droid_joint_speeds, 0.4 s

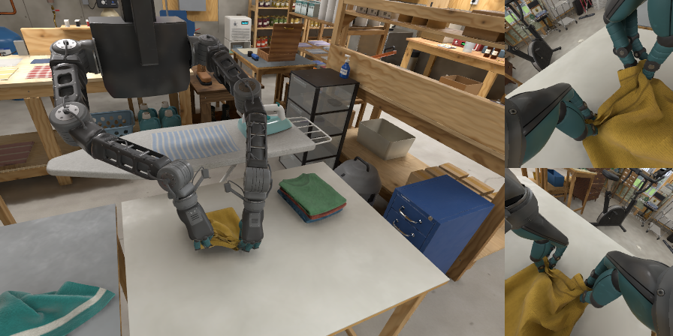R joints 70 9 -81 51 59 -57 43, 685 -4 81, -20 11 -97, 98 12 -18, 1, tips 17 33 125, 22 50 126, 8 50 125, -13 47 121. L joints 75 12 -105 37 100 -44 10, 699 112 23, -27 -7 -96, -93 28 24, 3, tips 16 -32 125, 22 -50 126, 8 -50 126, -13 -47 122. Torso joints 379. Base. Camera 1238 -170 740, -72 40 -57, 45 89 5

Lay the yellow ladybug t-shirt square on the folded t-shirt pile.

[0.00, 0.02, 0.00, 0.04, -0.02, -0.01, 0.03, 1.00, 0.000, 0.000, 0.000, 0.000, 0.000, 0.000, 0.000, 0.000, 0.000, 0.000, 0.000, 0.000, 0.10, 0.16, -0.03, 0.29, -0.08, 0.03, 0.17, 1.00, 0.000, 0.000, 0.000, 0.000, 0.000, 0.000, 0.000, 0.000, 0.000, 0.000, 0.000, 0.000, 0.000, 0.000, 0.000, 0.000]
